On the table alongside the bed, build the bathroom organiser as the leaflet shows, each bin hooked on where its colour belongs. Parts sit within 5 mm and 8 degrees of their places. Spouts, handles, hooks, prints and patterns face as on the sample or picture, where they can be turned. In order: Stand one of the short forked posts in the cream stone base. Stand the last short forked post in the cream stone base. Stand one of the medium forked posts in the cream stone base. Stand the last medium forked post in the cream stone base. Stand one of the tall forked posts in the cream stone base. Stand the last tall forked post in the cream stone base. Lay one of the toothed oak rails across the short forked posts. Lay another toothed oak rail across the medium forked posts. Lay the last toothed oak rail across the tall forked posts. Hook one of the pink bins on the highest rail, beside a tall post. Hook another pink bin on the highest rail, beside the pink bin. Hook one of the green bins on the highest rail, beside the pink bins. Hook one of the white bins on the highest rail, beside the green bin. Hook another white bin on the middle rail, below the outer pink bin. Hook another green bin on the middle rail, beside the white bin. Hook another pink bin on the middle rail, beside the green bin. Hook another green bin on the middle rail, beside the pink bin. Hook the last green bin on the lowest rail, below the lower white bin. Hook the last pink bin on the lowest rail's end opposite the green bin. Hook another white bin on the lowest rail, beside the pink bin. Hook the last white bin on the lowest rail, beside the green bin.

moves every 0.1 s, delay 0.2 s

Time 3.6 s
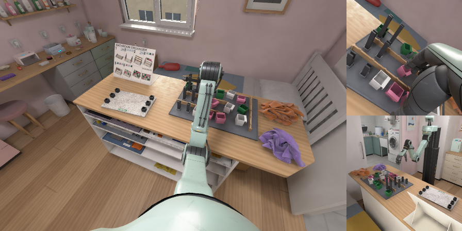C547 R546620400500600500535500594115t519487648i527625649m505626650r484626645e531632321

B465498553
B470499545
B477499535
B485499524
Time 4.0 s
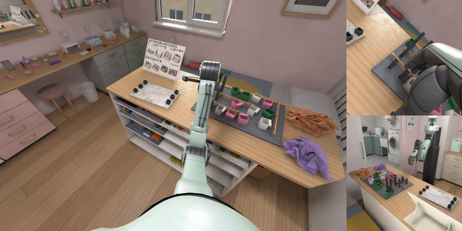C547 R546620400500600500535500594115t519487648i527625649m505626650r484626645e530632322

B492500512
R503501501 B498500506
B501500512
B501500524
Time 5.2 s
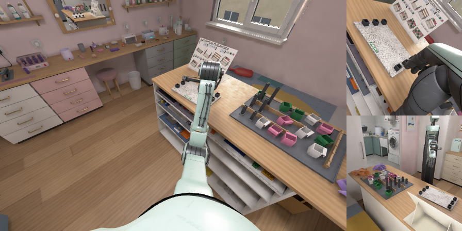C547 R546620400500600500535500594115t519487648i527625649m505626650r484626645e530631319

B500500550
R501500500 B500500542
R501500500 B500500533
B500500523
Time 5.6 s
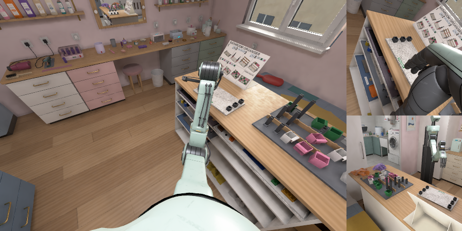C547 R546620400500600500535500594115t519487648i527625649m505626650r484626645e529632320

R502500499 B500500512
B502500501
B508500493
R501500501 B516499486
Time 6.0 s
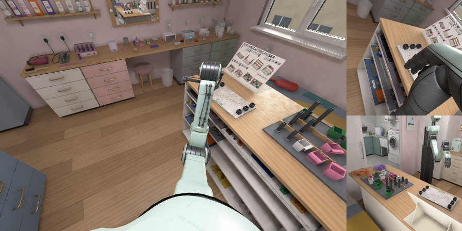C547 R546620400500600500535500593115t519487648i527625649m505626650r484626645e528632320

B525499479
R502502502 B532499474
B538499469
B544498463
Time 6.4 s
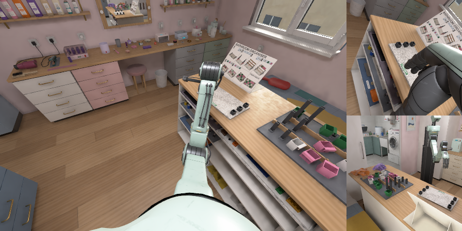C547 R546620400500600500535500594115t519487648i527625649m505626650r484626645e527632319

R501500500 B550498459
B554498456
B558497453
R501500500 B560497450
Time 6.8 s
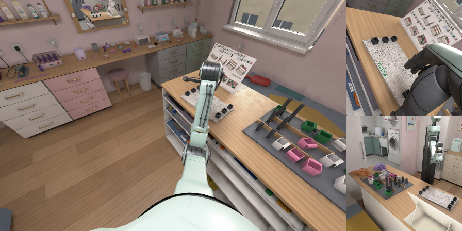C547 R546620400500600500535500594115t519487648i527625649m505626650r484626645e526632318

B561497450
B561497449
B561497449
B559497452
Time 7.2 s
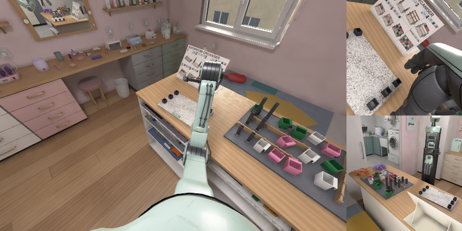C547 R547620399500600500535500594115t519487648i527625649m505626650r484626645e525632317

B556497454
B552497458
B546498462
B540498468
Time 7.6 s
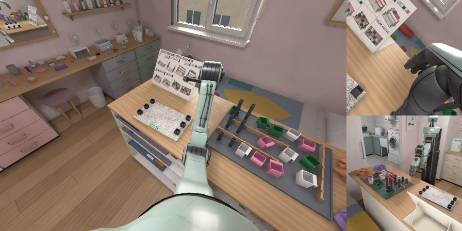C547 R547620399500600500535500594115t519487648i527625649m505626650r484626645e525632317

B534498472
B528499478
R499499499 B520499485
R498499500 B512499491
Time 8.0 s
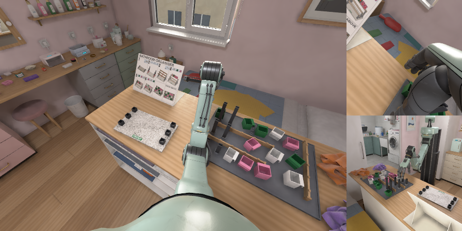C547 R547620399500600500535500594115t519487648i527625649m505626650r484626645e527632318

hold
R498498498
hold
hold
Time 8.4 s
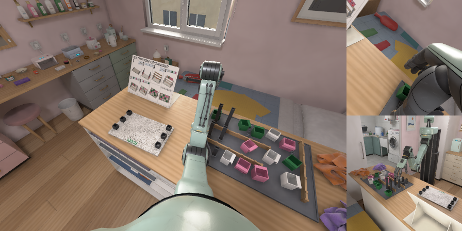C547 R546620400500600500535500594115t519487648i527625649m505626650r484626645e528631320

hold
hold
hold
hold
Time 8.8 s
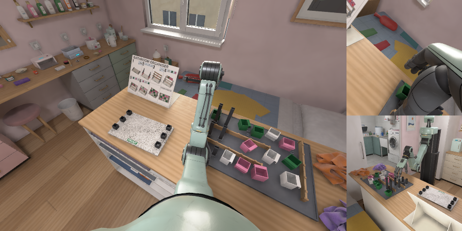C547 R546620400500600500535500594115t519487648i527625649m505626650r484626645e528632320

hold
hold
B500500500
Ri501500500r500497500
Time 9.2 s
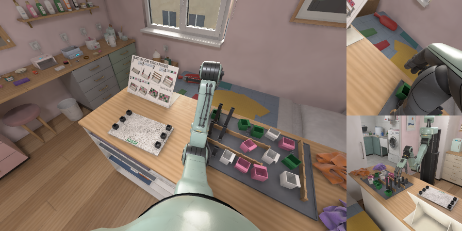C547 R546620400500600500535500594115t519487648i527625649m505626650r484626645e528632320

Ri502500500m501500500r500471500
Ri503500500m502500500r501436480
Rm503500500r502432450
Rr503456442
Rr502486460
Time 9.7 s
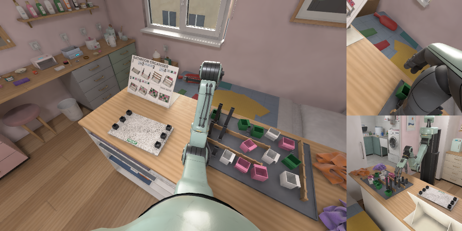C547 R546620400500600500535500594115t519487648i529625649m506626650r484592643e528632320

hold
Rr500499493
R500499500r500500495
R500496500e500496500
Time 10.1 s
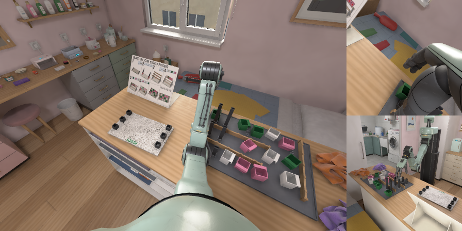C547 R546620400500600500535500594115t519487647i530625649m508626650r487548585e528632320

R500489500e500489500
R500481500e500482500
R500476500e500477501
R500474500e501476502
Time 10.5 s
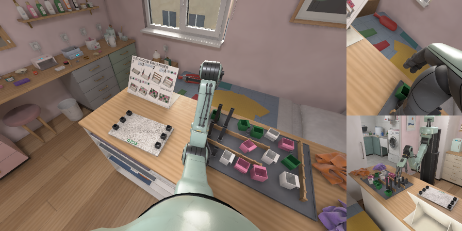C547 R546620400500600500535500594115t519487647i530625649m508626650r487548580e528631320

R500477500e500478501
R500479500e500479500
R500478500e500479500
R500479499e500479500
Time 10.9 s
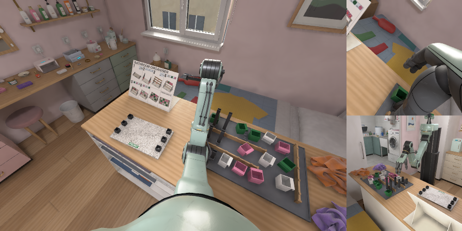C547 R546618400500600500535500594115t519487647i530625649m508626650r487548580e528630321

R500480499e500480499
R500480500e500479500
R500480500e500479500
R500483500e500482498
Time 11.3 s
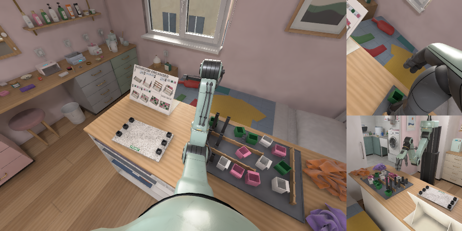C547 R546618400500600500535500594115t519487647i530625649m508626650r487548580e528631321

R500488500e499486497
hold
hold
hold
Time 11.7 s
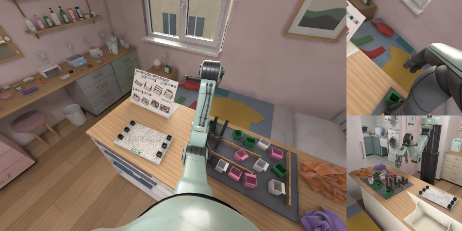C547 R546620400500600500535500594115t519487647i530625649m508626650r487548580e528631320

hold
hold
R502508491500501500500t500502501i500495501m500498500
R505519482500502500500t500505501i500492501m500494500
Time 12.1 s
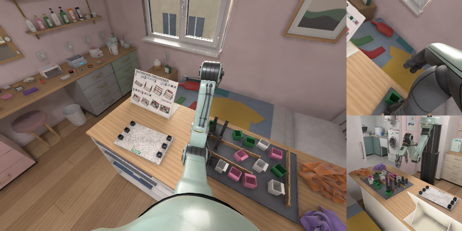C547 R546620400500600500535500594115t519487647i530625649m508626650r487548580e528632320

R508529473500502500500t500508501i500490500m500491500
R509534468500503500500t500511501i500490500m500490500
R510537465500503500500t500510501i500490500m500490500
R510537464499503500500i500490500m500489500
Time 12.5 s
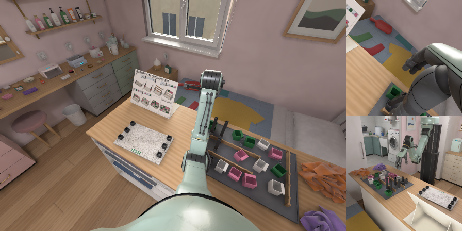C547 R548627393500600500537500593108t520491648i530616650m508620650r487548580e528639313

R510537464499503500500t500504499i500490500m500489500
R509537465499503500500t500502498i500489500m500489500
R510537465499503500500t500506499i500489500m500489500
R510537465500503500500t500508499i500489500m500489500
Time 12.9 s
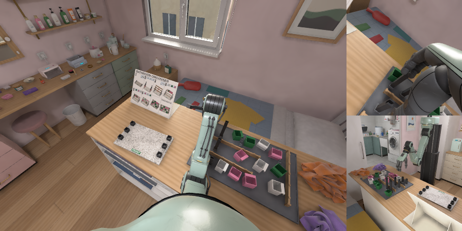C547 R552644377500600500542500591084t520502650i530603650m508606650r487548580e526652295

R509538465500504500500t500510500i500489500m500489500
R509538465499504500500t500511500i500489500m500489500
R509536466499503500500t500511500i500495500m500489500
R509534468500503500500t500511500i500495500m500495500
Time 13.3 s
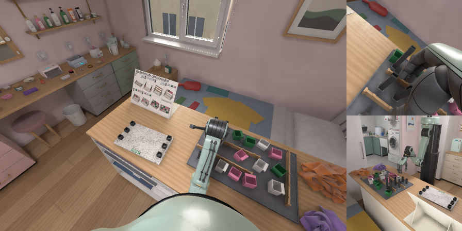C547 R557661361500600500546500589061t520511649i530589650m508592650r487548580e522662274

R507527475t500511500m500496500
R505518483500502500500t500511500m500498500
R502509492t500507499i500495499m500494499r500500499
R501503498t499500500i501500500m500499500r500501500
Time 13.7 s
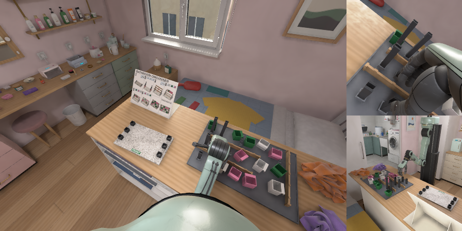C547 R560675348500600500550500587039t520524649i530581650m508583650r487548580e516666256

Rt500501500
R500500500i500502500r500500501
R500501500t500502500
R501509499499501500500
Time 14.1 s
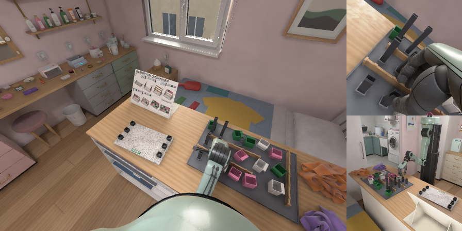C547 R561677346500600500551500586032t520529649i531580650m508580650r487549580e515666254

R502518499499502500500
R502521500500502500500
R501519500t500502500i500499500m500498500
R500514500t500505500i500496500m500495500
